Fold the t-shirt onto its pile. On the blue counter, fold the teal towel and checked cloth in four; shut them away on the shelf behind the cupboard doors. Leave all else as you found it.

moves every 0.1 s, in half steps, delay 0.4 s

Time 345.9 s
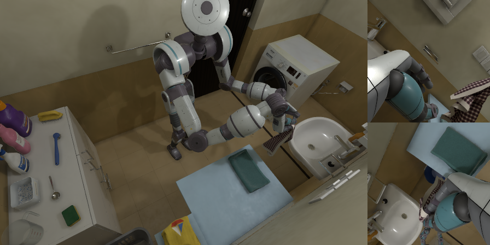C555 R671707407588534534479591463000t520552654i531564655m506562654e542735389 L705762453445515418418508556036t521470653i530414655m506414655e617784566

hold
hold
hold
hold
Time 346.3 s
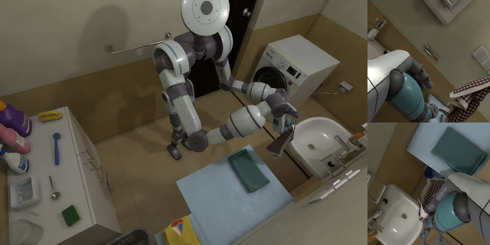C555 R671707407588534534479591463000t520552654i531564655m506562654e542735389 L705762453445515418418508556036t521470653i530414655m506414655e617784566

hold
hold
hold
hold
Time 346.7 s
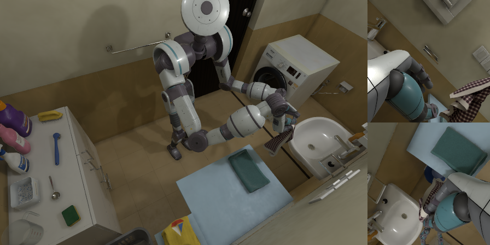C555 R671707407588534534479591463000t520552654i531564655m506562654e542735389 L705762453445515418418508556036t521470653i530414655m506414655e617784566

hold
hold
hold
hold
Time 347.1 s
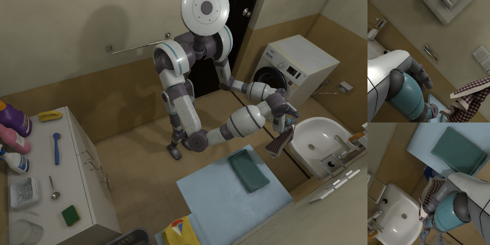C555 R671707407588534534479591463000t520552654i531564655m506562654e542735389 L705762453445515418418508556036t521470653i530414655m506414655e617784566

hold
hold
hold
hold
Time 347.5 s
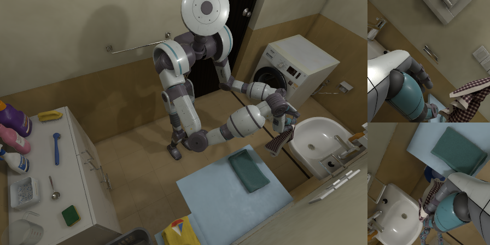C555 R671707407588534534479591463000t520552654i531564655m506562654e542735389 L705762453445515418418508556036t521470653i530414655m506414655e617784566

hold
hold
hold
hold
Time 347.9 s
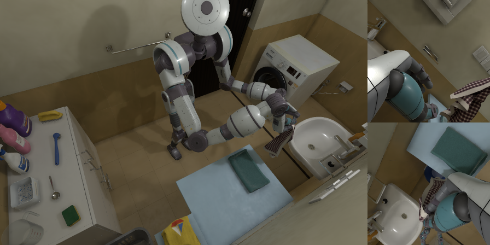C555 R671707407588534534479591463000t520552654i531564655m506562654e542735389 L705762453445515418418508556036t521470653i530414655m506414655e617784566

hold
hold
hold
hold
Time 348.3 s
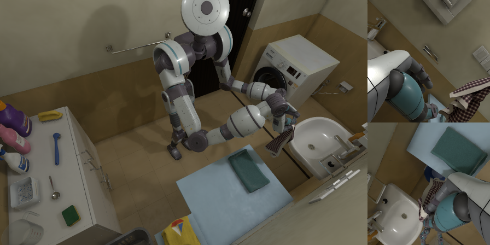C555 R671707407588534534479591463000t520552654i531564655m506562654e542735389 L705762453445515418418508556036t521470653i530414655m506414655e617784566

hold
hold
hold
hold
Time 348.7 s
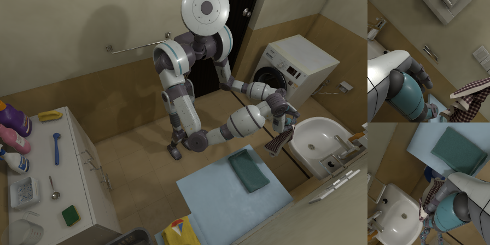C555 R671707407588534534479591463000t520552654i531564655m506562654e542735389 L705762453445515418418508556036t521470653i530414655m506414655e617784566

hold
hold
hold
hold
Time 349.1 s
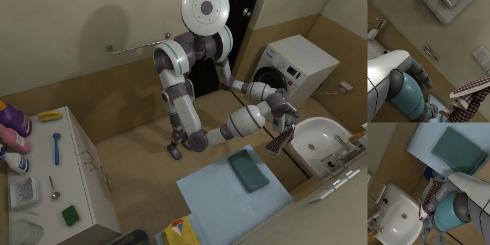C555 R671707407588534534479591463000t520552654i531564655m506562654e542735389 L705762453445515418418508556036t521470653i530414655m506414655e617784566

hold
hold
hold
hold
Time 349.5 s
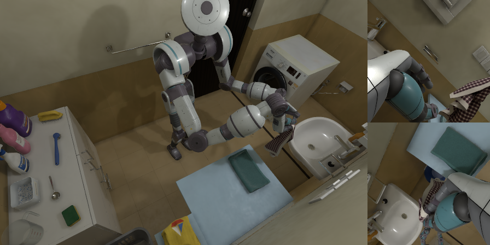C555 R671707407588534534479591463000t520552654i531564655m506562654e542735389 L705762453445515418418508556036t521470653i530414655m506414655e617784566

hold
hold
hold
hold
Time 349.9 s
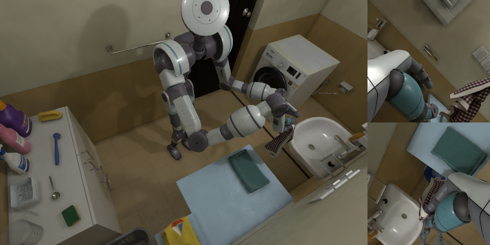C555 R671707407588534534479591463000t520552654i531564655m506562654e542735389 L705762453445515418418508556036t521470653i530414655m506414655e617784566

hold
hold
hold
hold
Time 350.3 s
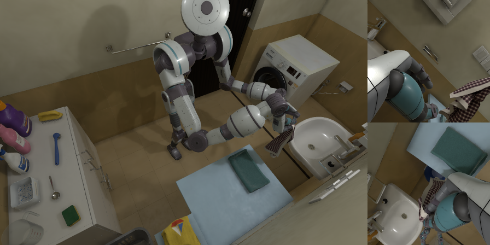C555 R671707407588534534479591463000t520552654i531564655m506562654e542735389 L705762453445515418418508556036t521470653i530414655m506414655e617784566

hold
hold
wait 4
L497500499498496501500
L496498495496492500500
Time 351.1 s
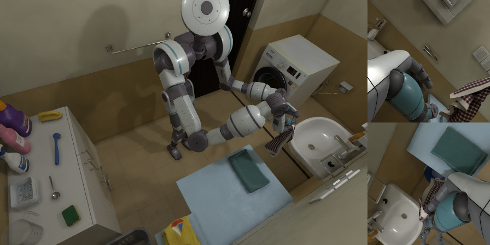C555 R671707407588534534479591463000t520552654i531564655m506562654e542735389 L705762453445515418418508556036t521470653i530414655m506414655e617784566

L491498493495488498500
L491494493495484498500
L489496493493480498500
L488496492492480497500
L488498490492480497500
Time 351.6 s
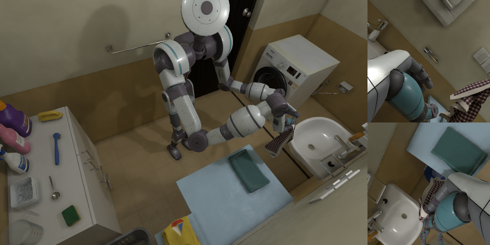C555 R671707407588534534479591463000t520552654i531564655m506562654e542735389 L704761452448514416416509553036t521470653i530414655m506414655e615785566

L489496489490478497500
L488498492491478499500e451512495
L488498490493480498500e465506515
L488496492492480497500e475502524
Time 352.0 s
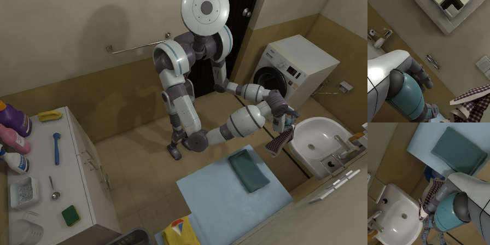C555 R671707407588534534479591463000t520552654i531564655m506562654e542735389 L703760450460511409410514541036t521470653i530414655m506414655e606789564

L488498492492478497500e475502524
L488496490490478497500e476502522
L488496490490480497500e479502517
L489498489493480498500e477502507
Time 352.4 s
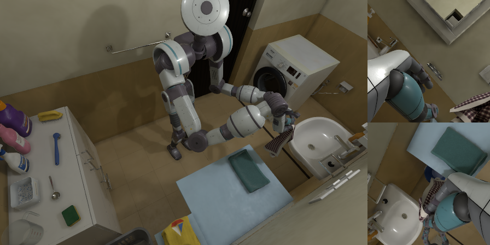C555 R671707407588534534479591463000t520552654i531564655m506562654e542735389 L701760448474507404405517526036t521470653i530414655m506414655e596791563

L489498489493482498500e476504498
L490496491493486498500e480502497
L494500496496490500500e487502501
L499498498497494499500
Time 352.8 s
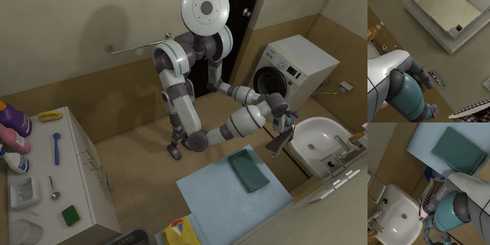C555 R671707407588534534479591463000t520552654i531564655m506562654e542735389 L700759446489502401403520511036t521470653i530414655m506414655e591791568

hold
hold
hold
hold
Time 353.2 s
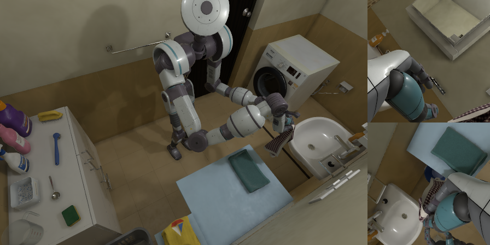C555 R671707407588534534479591463000t520552654i531564655m506562654e542735389 L699758444499498400402522501036t521470653i530414655m506414655e587792568

hold
hold
hold
L495500493e503500503
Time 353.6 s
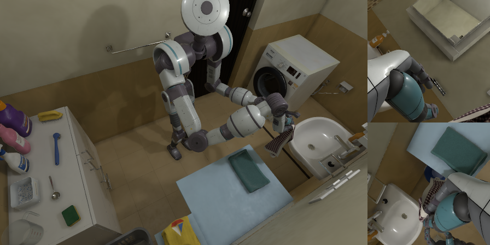C555 R671707407588534534479591463000t520552654i531564655m506562654e542735389 L699758444499498400402522500036t521470653i530414655m506414655e587792568

L493498488e508498503
L490498480e511498502
L488496475e513498499
L486498469e507500491
L486494469e495504474
L485492467e486508463
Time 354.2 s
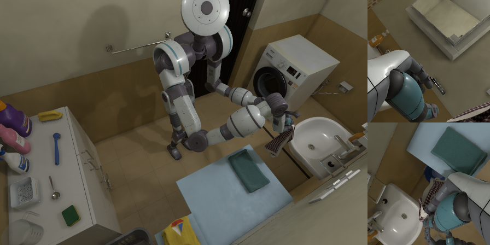C555 R671707407588534534479591463000t520552654i531564655m506562654e542735389 L698758443499498400402522500036t521470653i530414655m506414655e588792568

L485496467e489506466
L485496467e495504474
L485494467e494504472
L485496467502500499500e487506464
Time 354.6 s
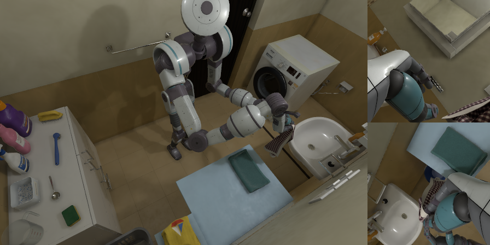C555 R671707408588534534479591463000t520552654i531564655m506562654e542735389 L696757437499498400402522500036t521470653i530414655m506414655e589792566

L489496466e484506459
L494494466e491504459
L499498464e498502460
L505498464e502500461
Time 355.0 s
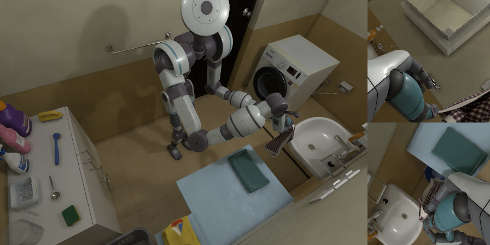C555 R671707407588534534479591463000t520552654i531564655m506562654e542735389 L693757430499498400402522500036t521470653i530414655m506414655e587793560

L508496465e507498461
L509498467e507500463
L509500467e507500463
L509496469e508498465
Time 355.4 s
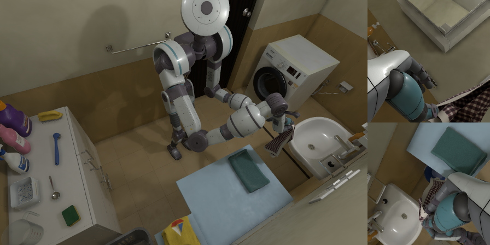C555 R671707407588534534479591463000t520552654i531564655m506562654e542735389 L691756423499498400402522500036t521470653i530414655m506414655e585794551

L510494470499500498500e509496467
L509500477
L506500483
hold
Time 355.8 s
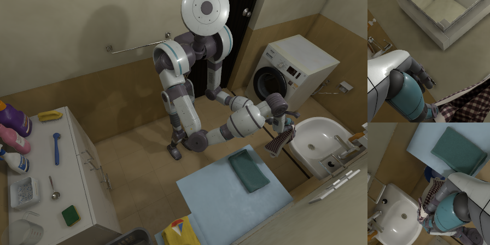C555 R671708407588534534479591463000t520552654i531564655m506562654e542736389 L693756416499498400402522500036t521470653i530414655m506414655e587794544

hold
L500500500
hold
hold
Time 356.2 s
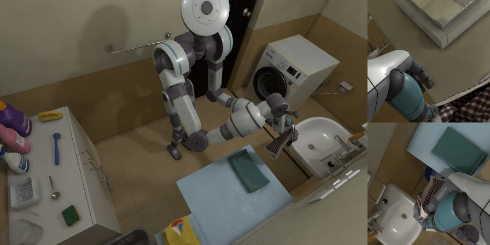C555 R671707407588534534479591463000t520552654i531564655m506562654e542735389 L695755411499498400403523500036t521470653i530414655m506414655e589793539

hold
hold
hold
hold
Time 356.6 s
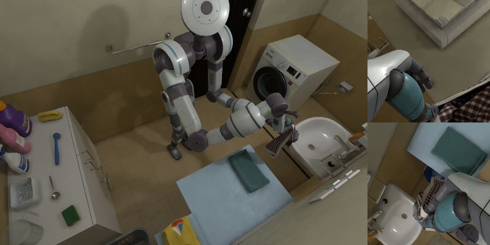C555 R671707407588534534479591463000t520552654i531564655m506562654e542735389 L695755411499498400403523500036t521470653i530414655m506414655e589793538

hold
hold
hold
hold
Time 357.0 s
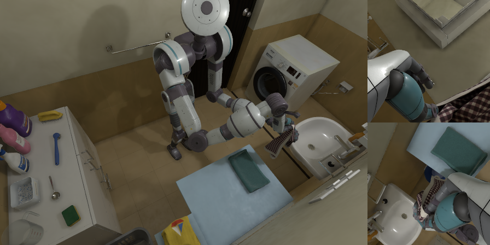C555 R671707407588534534479591463000t520552654i531564655m506562654e542735389 L695755411499498400403523500036t521470653i530414655m506414655e589793538

hold
hold
hold
hold
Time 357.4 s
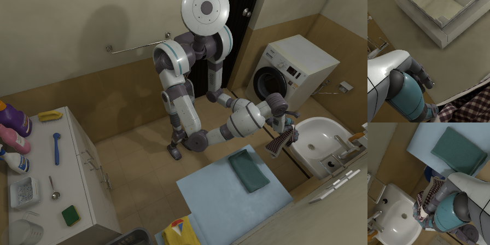C555 R671707407588534534479591463000t520552654i531564655m506562654e542735389 L695755411499498400403523500036t521470653i530414655m506414655e589793538

hold
hold
L498500507
L495498515
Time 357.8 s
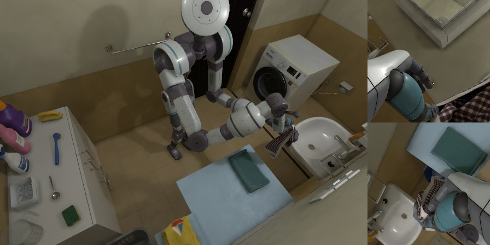C555 R671707407588534534479591463000t520552654i531564655m506562654e542735389 L695755411499498400403522500036t521470653i530414655m506414655e589793538

L492498524
L490498530
L490498536
L488496537
L486494537501502502500
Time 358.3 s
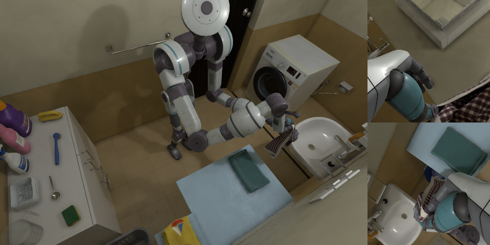C555 R671707407588534534479591463000t520552654i531564655m506562654e542735389 L694755412499498400403523500036t521470653i530414655m506414655e588793540

L487488533
L487476522e487502511
L488468509e494500500
L491460499e492500486
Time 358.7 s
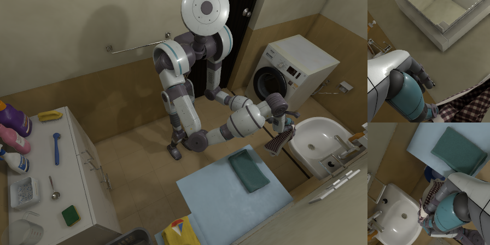C555 R671707407588534534479591463000t520552654i531564655m506562654e542735389 L692754420499498400403522500036t521470653i530414655m506414655e585794545

L492462495e495500482
L490466491e501500485
L491470486e499500481
L492474486e499500481
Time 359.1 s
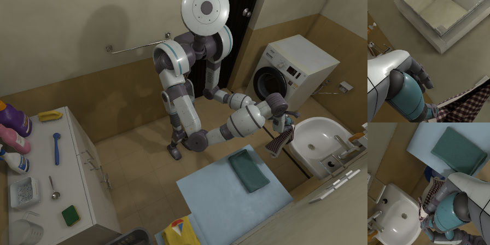C555 R671707408588534534479591463000t520552654i531564655m506562654e542735389 L689749424499499400402522501036t521470653i530414655m506414655e582794547

L496482489e502500489
L498492494e503500497
hold
hold
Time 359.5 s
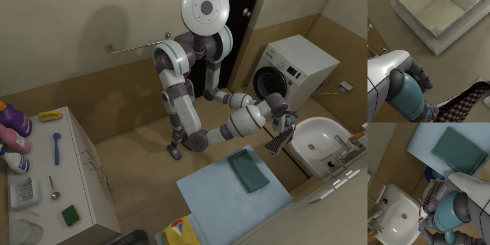C555 R671707407588534534479591463000t520552654i531564655m506562654e542735389 L688742421499498400402522501036t521470653i530414655m506414655e582794543

hold
hold
hold
hold
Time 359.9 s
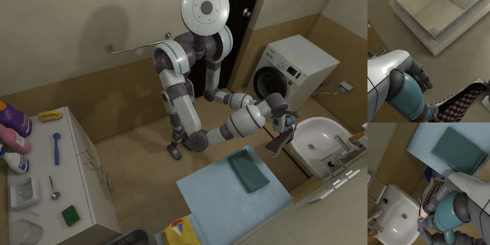C555 R671707407588534534479591463000t520552654i531564655m506562654e542735389 L687740420499499400402522501036t521470653i530414655m506414655e582794541

hold
hold
hold
hold
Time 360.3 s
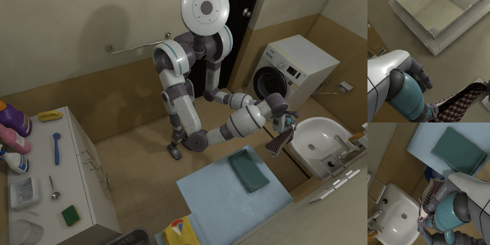C555 R671707407588534534479591463000t520552654i531564655m506562654e542735389 L687740420499499400402522501036t521470653i530414655m506414655e582794542

hold
hold
hold
hold
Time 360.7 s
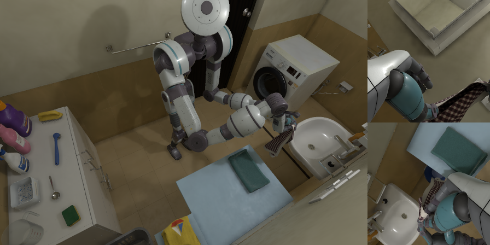C555 R671707407588534534479591463000t520552654i531564655m506562654e542735389 L687740420499499400402522501036t521470653i530414655m506414655e582794542

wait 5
B500498500
B499494499
B498489497
B498483495
B497478493
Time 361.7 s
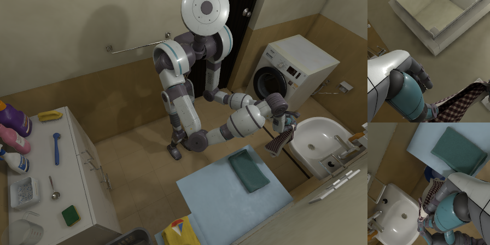C555 R671707407588534534479591463000t520552654i531564655m506562654e542735389 L687740420499499400402522501036t521470653i530414655m506414655e582794542

B496473492
B495469491
B495466490
B494464489
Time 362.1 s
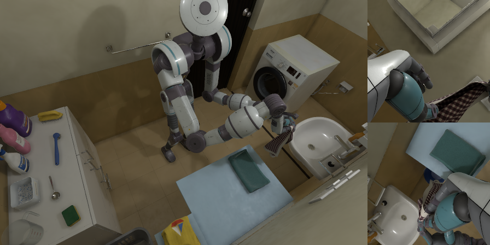C555 R667707405588534533479590463000t520552654i531564655m506562654e537735387 L683740417498498400402522502036t521470653i530414655m506414655e579794539

B494463488
B494462488
B494462489
B494462489
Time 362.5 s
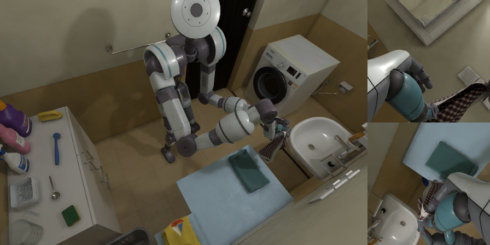C555 R653707394589534531478591464000t520552654i531564655m506562654e524735380 L670740407495498400402522504036t521470653i530414655m506414655e569794531

B495464490
B495467490
B495471491
B496475492
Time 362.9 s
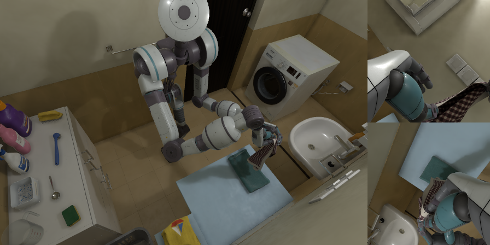C555 R635707382590534528477591465000t520552654i531563655m506562654e505735372 L652740394492499400403522508036t521470653i530414655m506414655e555794522

B497479494
R503500501 B498484495
B498489497
hold
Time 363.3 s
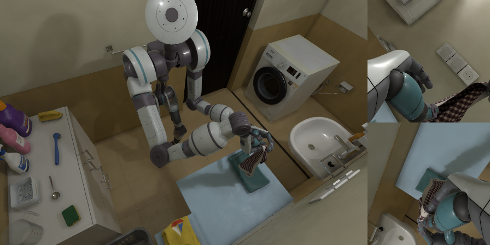C555 R619707371590534526476591465000t520552654i531563655m506562654e489735366 L636740383489499401403522510036t521470653i530414655m506414655e543794514

hold
hold
hold
hold
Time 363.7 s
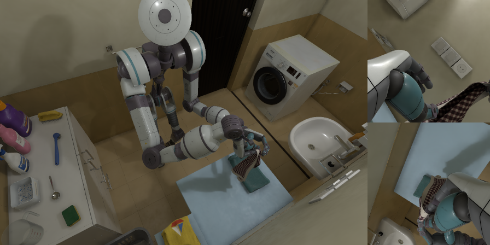C555 R610707366591534524475591466000t520552654i531563655m506562654e481735362 L628740377488499401403522512036t521470653i530414655m506414655e537794509

hold
hold
hold
hold
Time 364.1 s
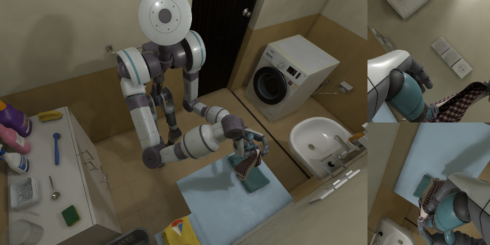C555 R611707367591534524475591466000t520552654i531563655m506562654e481735362 L629740378488498401403522512036t521470653i530414655m506414655e537794510

hold
hold
hold
hold
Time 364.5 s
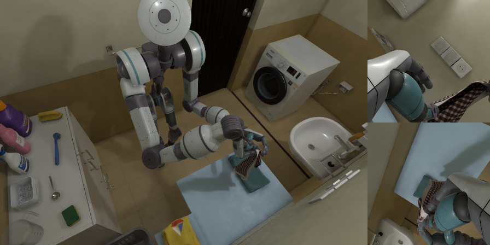C555 R610707366591534524475591466000t520552654i531563655m506562654e480735362 L628740377488499401403522512036t521470653i530414655m506414655e537794509

hold
hold
hold
hold
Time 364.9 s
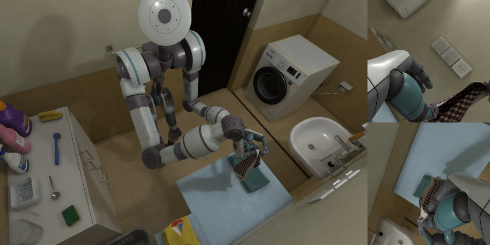C555 R611707366591534524475591466000t520552654i531563655m506562654e480735362 L628740377488499401403522512036t521470653i530414655m506414655e537794510

hold
hold
hold
hold
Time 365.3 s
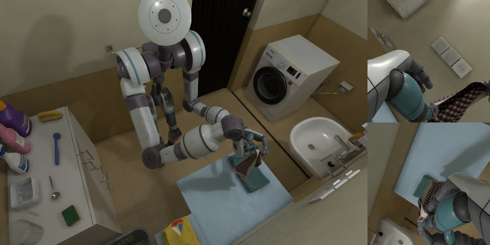C555 R611707366591534524475591466000t520552654i531563655m506562654e480735362 L628740377488499401403522512036t521470653i530414655m506414655e537794510

hold
hold
hold
hold
